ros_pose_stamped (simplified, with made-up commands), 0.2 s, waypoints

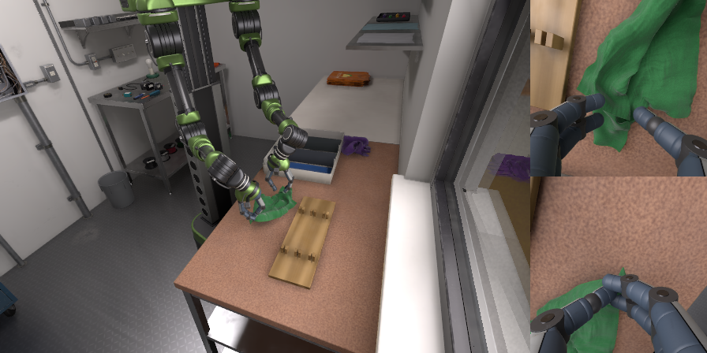R 592 -323 68, 0 1 -100, -64 -76 -1, 0, tips 0 -10 141, 12 -7 142, -12 -3 144. L 569 -127 72, 11 -7 -99, -86 -50 -6, 30, tips 0 24 145, 12 -23 146, -12 -23 146. Base. Camera 1183 -817 768, -59 58 -57, 73 68 -6
right_pose: {position: {x: 0.5924, y: -0.3227, z: 0.0676}, orientation: {x: -0.939, y: 0.343, z: 0.001, w: 0.003}}
right_gripper: {position: 0.0000}
right_thumb: {thumb_x: 0.0000, thumb_y: -0.0103, thumb_z: 0.1414}
right_index: {index_x: 0.0115, index_y: -0.0074, index_z: 0.1422}
right_middle: {middle_x: -0.0115, middle_y: -0.0034, middle_z: 0.1444}
left_pose: {position: {x: 0.5693, y: -0.1272, z: 0.0721}, orientation: {x: 0.864, y: -0.500, z: 0.066, w: 0.005}}
left_gripper: {position: 0.0299}
left_thumb: {thumb_x: 0.0000, thumb_y: 0.0244, thumb_z: 0.1454}
left_index: {index_x: 0.0115, index_y: -0.0227, index_z: 0.1465}
left_middle: {middle_x: -0.0115, middle_y: -0.0225, middle_z: 0.1465}
base: {forward: 0.0000, left: 0.0000, turn_left: 0.000}

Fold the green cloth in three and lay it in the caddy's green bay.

right_pose: {position: {x: 0.5922, y: -0.3226, z: 0.0678}, orientation: {x: -0.939, y: 0.343, z: 0.001, w: 0.003}}
right_gripper: {position: 0.0004}
right_thumb: {thumb_x: 0.0000, thumb_y: 0.0120, thumb_z: 0.1284}
right_index: {index_x: 0.0115, index_y: -0.0224, index_z: 0.1320}
right_middle: {middle_x: -0.0115, middle_y: -0.0228, middle_z: 0.1313}
left_pose: {position: {x: 0.5181, y: -0.1377, z: 0.0811}, orientation: {x: 0.865, y: -0.501, z: 0.020, w: 0.001}}
left_gripper: {position: 0.0301}
left_thumb: {thumb_x: 0.0000, thumb_y: 0.0241, thumb_z: 0.1454}
left_index: {index_x: 0.0115, index_y: -0.0227, index_z: 0.1464}
left_middle: {middle_x: -0.0115, middle_y: -0.0227, middle_z: 0.1464}
base: {forward: 0.0000, left: -0.0001, turn_left: 0.000}
